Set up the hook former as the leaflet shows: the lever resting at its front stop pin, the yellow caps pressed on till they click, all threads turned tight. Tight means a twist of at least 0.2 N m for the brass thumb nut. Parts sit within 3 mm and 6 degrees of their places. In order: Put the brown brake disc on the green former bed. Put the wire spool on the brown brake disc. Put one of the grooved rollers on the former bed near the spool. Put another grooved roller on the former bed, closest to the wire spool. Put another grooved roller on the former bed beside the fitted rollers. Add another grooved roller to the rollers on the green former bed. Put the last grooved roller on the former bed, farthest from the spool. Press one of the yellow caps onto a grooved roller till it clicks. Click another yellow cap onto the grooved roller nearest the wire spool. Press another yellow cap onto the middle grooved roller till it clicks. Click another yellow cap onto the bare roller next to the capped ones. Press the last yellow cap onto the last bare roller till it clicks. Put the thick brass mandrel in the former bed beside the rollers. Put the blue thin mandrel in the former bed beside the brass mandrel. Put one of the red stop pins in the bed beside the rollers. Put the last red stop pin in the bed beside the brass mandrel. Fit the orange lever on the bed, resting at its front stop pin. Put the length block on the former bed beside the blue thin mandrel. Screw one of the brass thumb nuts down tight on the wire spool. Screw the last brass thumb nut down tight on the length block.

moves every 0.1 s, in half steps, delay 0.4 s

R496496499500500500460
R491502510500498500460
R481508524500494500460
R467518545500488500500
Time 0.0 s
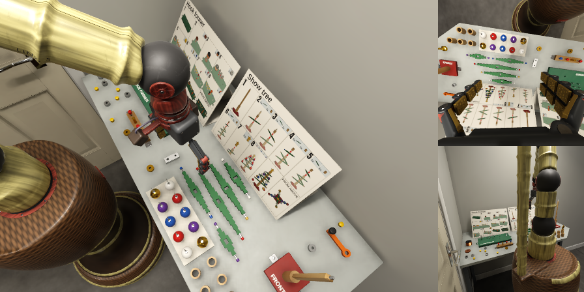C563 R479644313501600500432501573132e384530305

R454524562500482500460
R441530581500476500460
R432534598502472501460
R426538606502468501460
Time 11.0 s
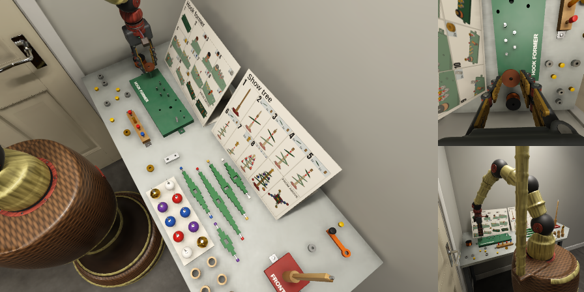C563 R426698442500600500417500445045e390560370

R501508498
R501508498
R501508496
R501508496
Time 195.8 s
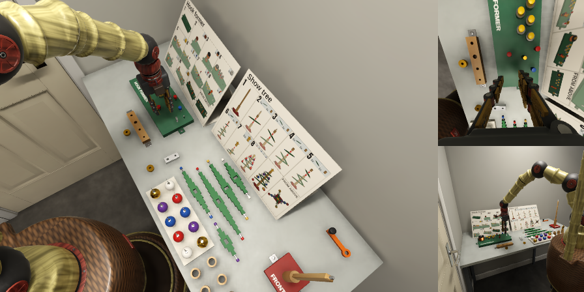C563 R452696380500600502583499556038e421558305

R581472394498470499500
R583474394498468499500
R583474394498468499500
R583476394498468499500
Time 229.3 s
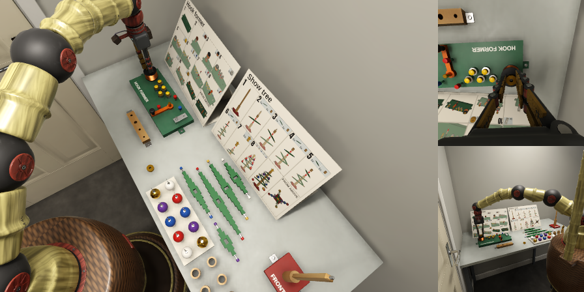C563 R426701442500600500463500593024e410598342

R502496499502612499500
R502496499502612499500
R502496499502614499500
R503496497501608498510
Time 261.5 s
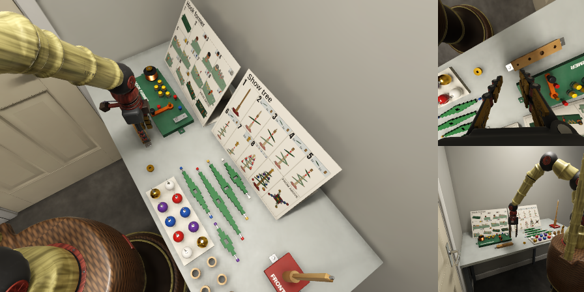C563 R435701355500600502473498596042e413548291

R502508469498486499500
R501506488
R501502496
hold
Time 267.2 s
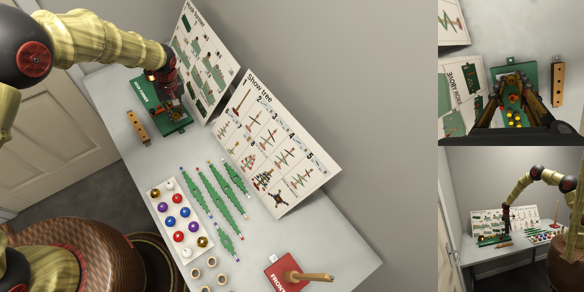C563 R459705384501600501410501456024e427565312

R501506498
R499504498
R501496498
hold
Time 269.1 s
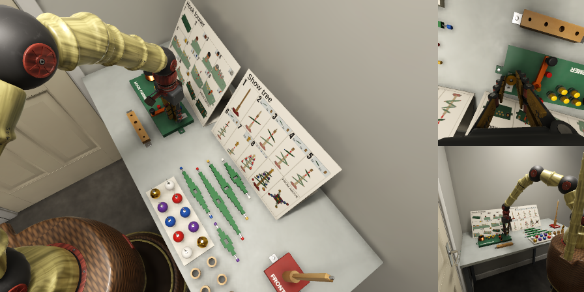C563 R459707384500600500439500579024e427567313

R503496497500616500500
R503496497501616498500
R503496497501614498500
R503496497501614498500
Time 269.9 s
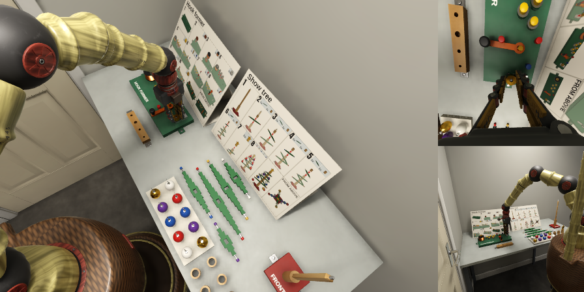C563 R459708384500600501585499552024e427567313

R504496495501532498500
hold
hold
hold
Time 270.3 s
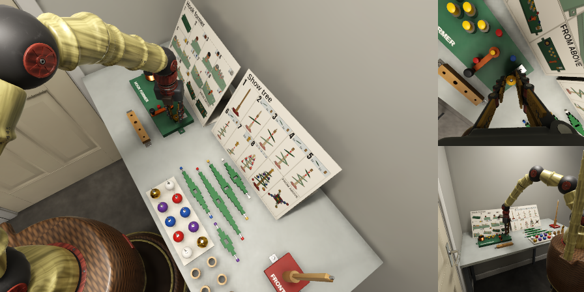C563 R459708384500600501599500483024e427567313

hold
hold
hold
hold
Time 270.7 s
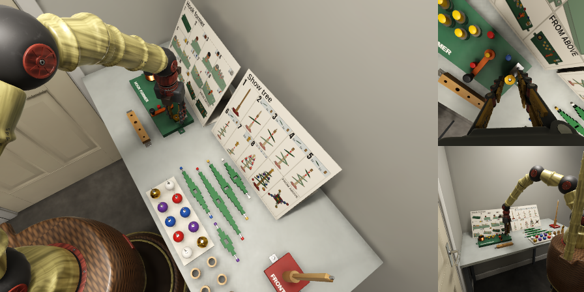C563 R460708384501600501598500479033e427566313

R499496496500450500500
R499496496500402500500
R499496498500380500500
R501498498500378500500
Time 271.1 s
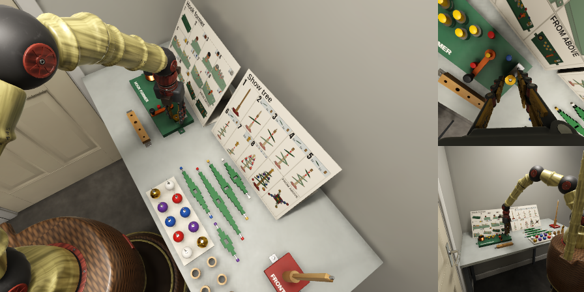C563 R459708384501600501598499479033e427567313

R501498498500378500500
R501496496500378500500
R499496496500378500500
R499496496500378500500
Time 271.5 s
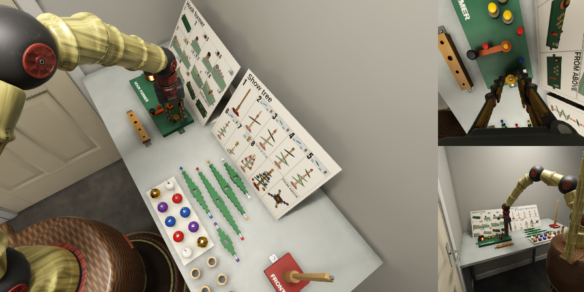C563 R459708384501600501584499555033e427567313

R499496498500378500500
R501496498500378500500
R501496498500378500500
R501496498500378500500
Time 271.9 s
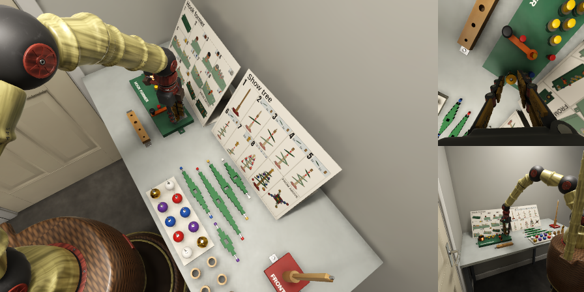C563 R459708384500600501510499599033e427567313

R501496498500380500500
R499496496500380500500
R499496496500378500500
R501496498500378500500
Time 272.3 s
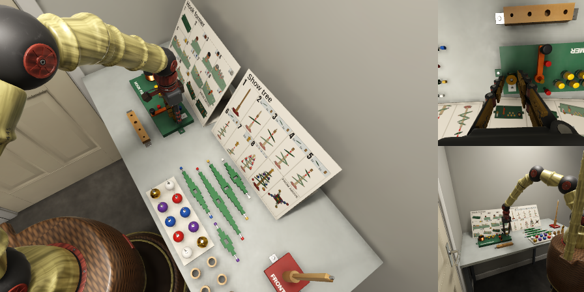C563 R459708384500600501429500570033e427567313

R501496498500378500500
R501498498500378500500
R499496498502378501500
R499496498502378501500
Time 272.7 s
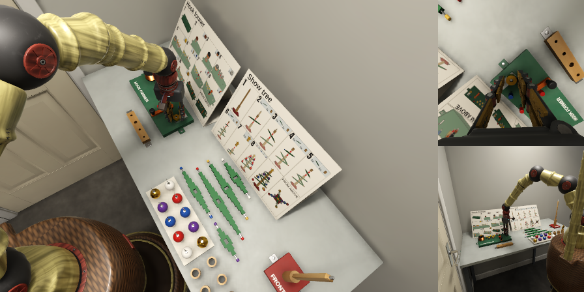C563 R459708384500600500401500490033e427567313

R501496496500378500500
R501496496501378498500
R499496498500378500500
R499496498500378500500
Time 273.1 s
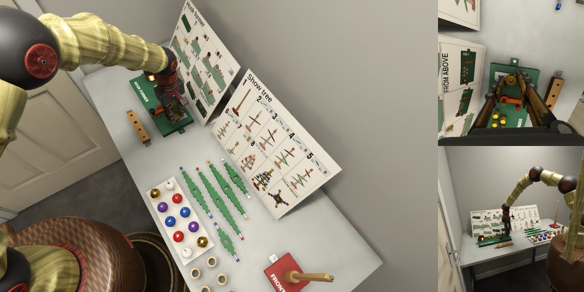C563 R459708384500600501445501416033e427567313

R499498498500378500500
R501496498502386501467
R501496496502420501500
R501496496500460500500
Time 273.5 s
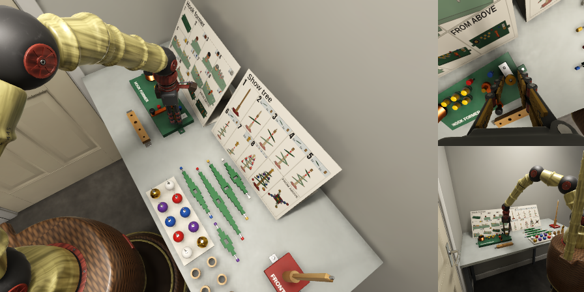C563 R459708384500600500531500405033e427567313

R499496496500486500500
R499496498500496500500
hold
hold
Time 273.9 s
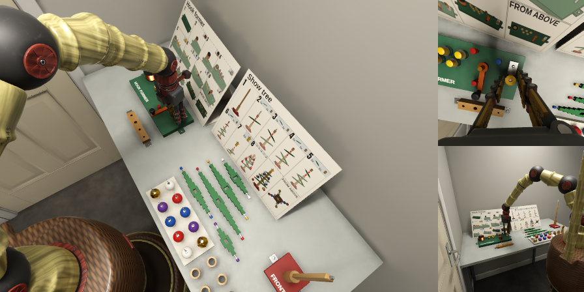C563 R459708384500600501579500438030e427567313

hold
hold
R502496494500550500500
R502496494500600500500
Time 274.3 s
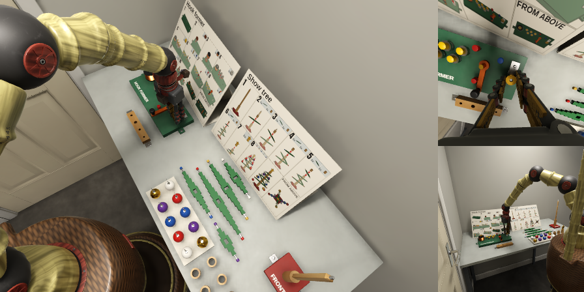C563 R459708384500600501580500440024e427567313

R502496494500622500500
R502496494500624500500
R502496494500626500500
R502496494500626500500
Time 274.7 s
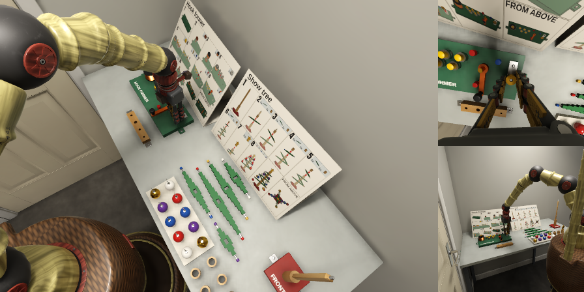C563 R459708384500600501555501417024e427567313

R502496494500626500500
R502496494500626500500
R501496496500624500500
R501496496500624500500
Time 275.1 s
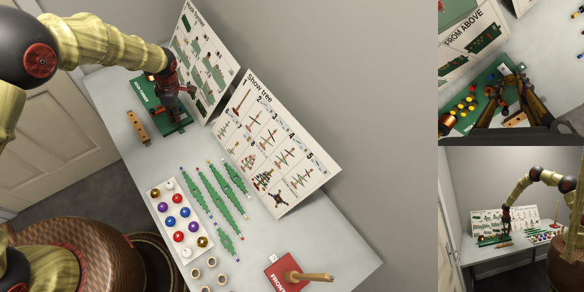C563 R459708384500600501470501405024e427567313

R501496496500626500500
R501496496500626500500
R501496496500626500500
R501496496500626500500
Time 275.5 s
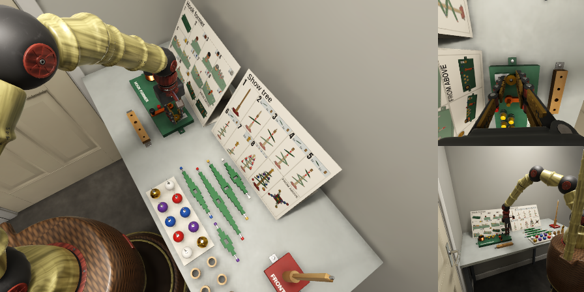C563 R459708384501600501407501464024e427567313

R501496496500624500500
R501496496500624500500
R501496496500626500500
R501496496500626500500
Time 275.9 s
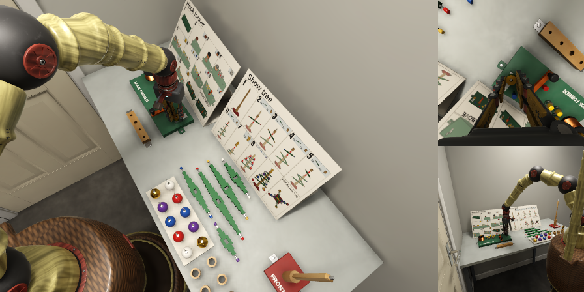C563 R459708384501600501414500551024e427567313

R501496496500626500500
R501496496500626500500
R501496496500624500500
R503496497501624498500
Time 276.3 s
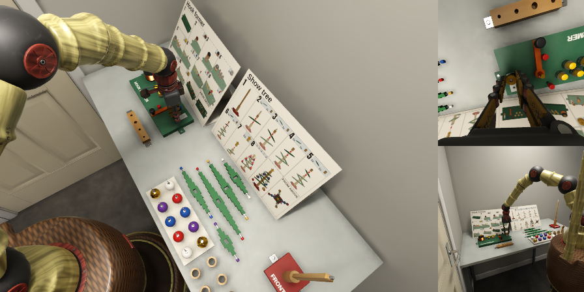C563 R459708384500600500485500599024e427567313

R503496497501626498500
R503496497500626500500
R503496497500626500500
R503496497501618498510
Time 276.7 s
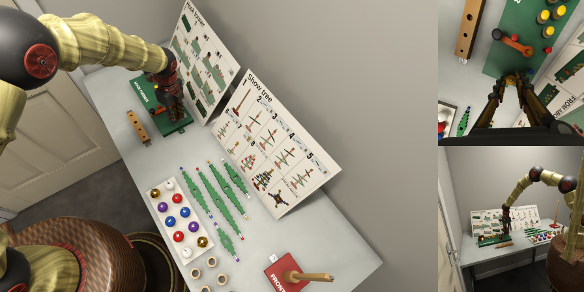C563 R459708384500600501568499574024e427567313

R503496497501578498509
R503496497500536500500
hold
hold
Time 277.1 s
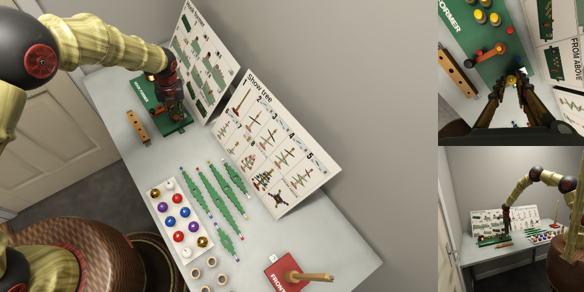C563 R459708384500600501600500495024e427567313

hold
hold
hold
hold
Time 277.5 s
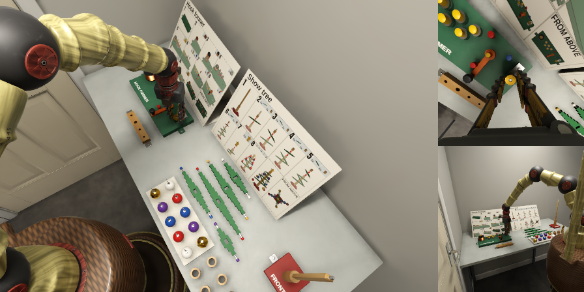C563 R460708384500600501598500479033e427567313

hold
R499496496500450500500
R499496496500402500500
R499496498500380500500
R501496498500378500500
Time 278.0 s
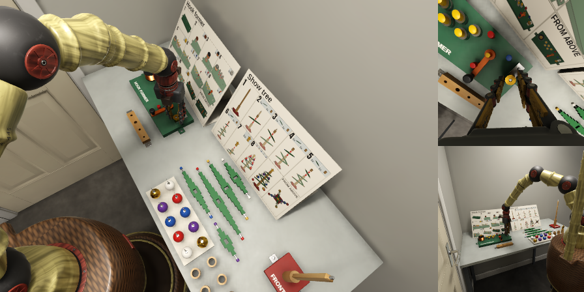C563 R459708384500600501598500479033e427567313

R501496498500378500500
R501496496500378500500
R501496496500378500500
R499496498502378501500
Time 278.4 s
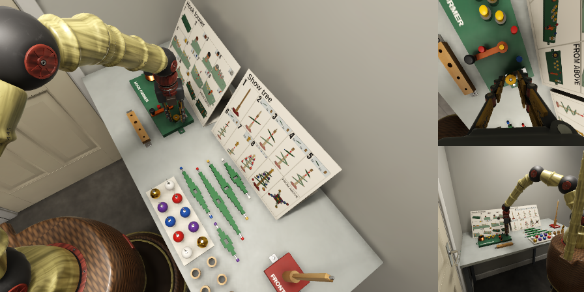C563 R459708384500600500589499545033e427567313

R499496498502378501500
R501496498500380500500
R501496496500380500500
R501496498500378500500
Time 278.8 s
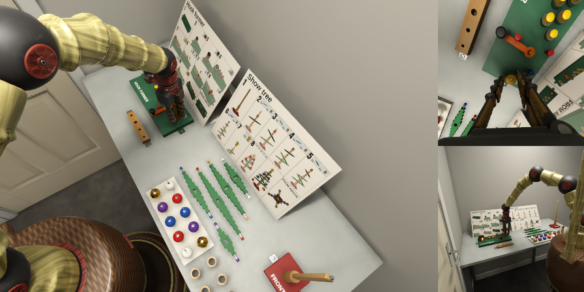C563 R459708384501600500521499598033e427567313

R501496498500378500500
R499496498500378500500
R499498496500378500500
R499496496500378500500
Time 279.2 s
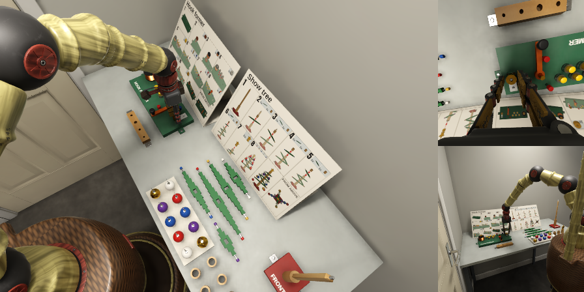C563 R459708384500600501438499579033e427567313

R501496498500378500500
R501496498500378500500
R501498498500378500500
R499496498502378501500
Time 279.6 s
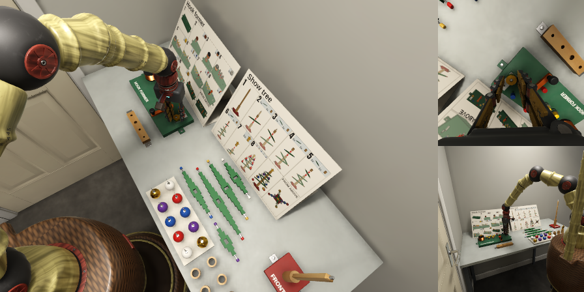C563 R459708384500600501400500501033e427567313

R499496498502378501500
R501496496500378500500
R501496496501378498500
R501496498502380501500
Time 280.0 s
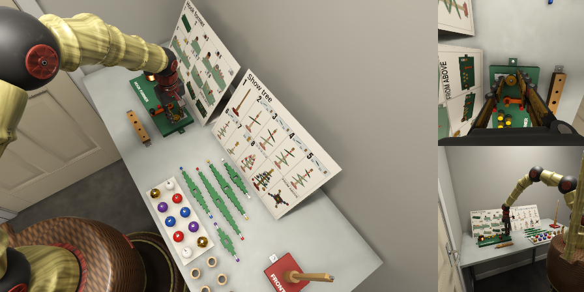C563 R459708384500600500436500423033e427567313

R499496498500380500500
R499496498500386500467
R499496498500418500500
R501496496500458500500
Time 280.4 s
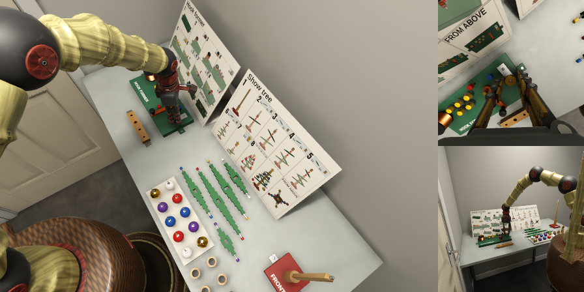C563 R459708384501600500519500402033e427567313

R501496496500486500500
R501496498502496501500
hold
hold
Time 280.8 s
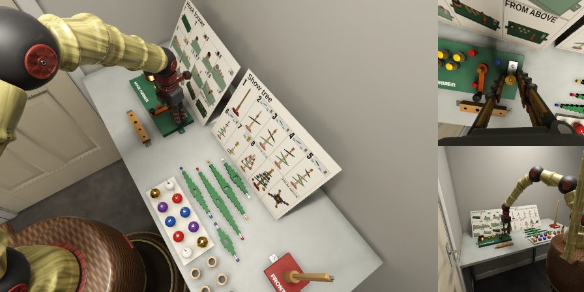C563 R459708384501600500577500437032e427567313

hold
hold
R502496494500550500500
R502496494500600500500
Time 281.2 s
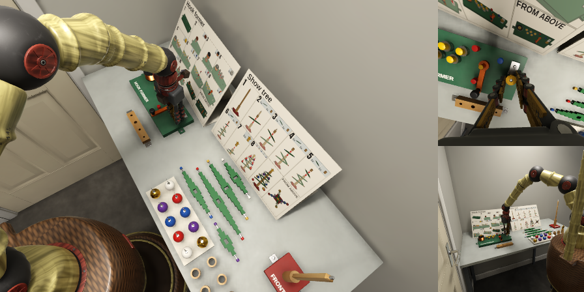C563 R459708384500600501580500440024e427567313

R502496494500624500500
R502496494500626500500
R502496494500626500500
R501496496500624500500
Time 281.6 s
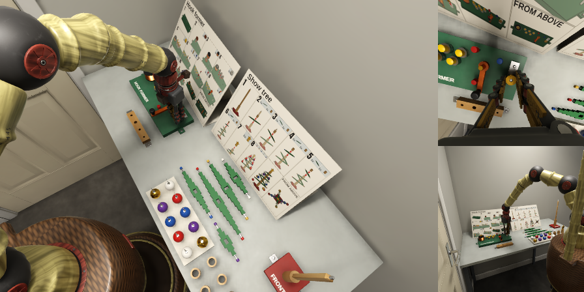C563 R459708384500600501564501423024e427567313

R501496496500624500500
R501496496500626500500
R501496496500626500500
R501496496500626500500
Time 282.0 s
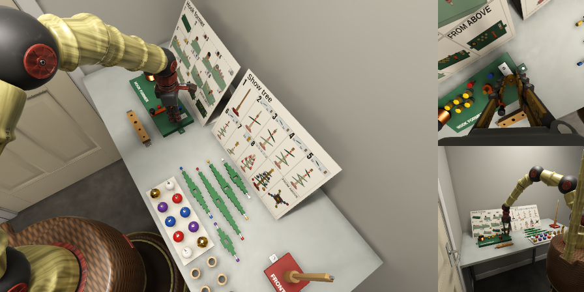C563 R459708384501600501480501402024e427567313

R501496496500626500500
R501496496500624500500
R501496496500624500500
R501496496500626500500
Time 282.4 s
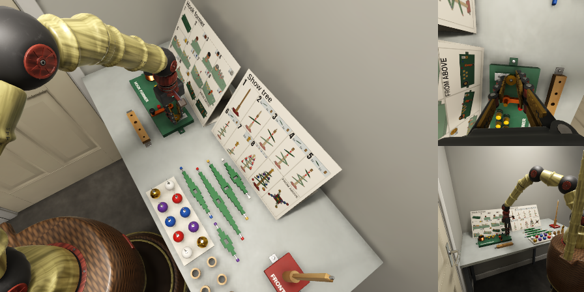C563 R459708384501600501411501454024e427567313

R501496496502626501500
R501496496502624501500
R503496497500624500500
R503496497500626500500
